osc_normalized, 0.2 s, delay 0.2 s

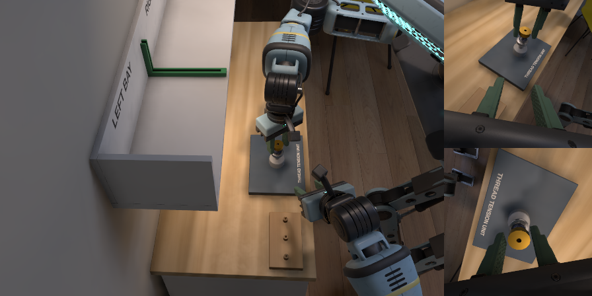R 493 -34 93, 0 -1 -100, 85 52 -1, 37. L 436 129 131, 27 -74 -62, -94 -34 -1, 42. Base. Camera 582 700 1020, 5 -62 -78, -100 -1 -6

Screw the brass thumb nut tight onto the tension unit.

[-0.002, -0.001, 0.000, 0.000, 0.008, 0.074, 1.00, 0.000, 0.000, 0.000, 0.000, 0.000, 0.000, 0.24, 0.000, 0.000, 0.000]
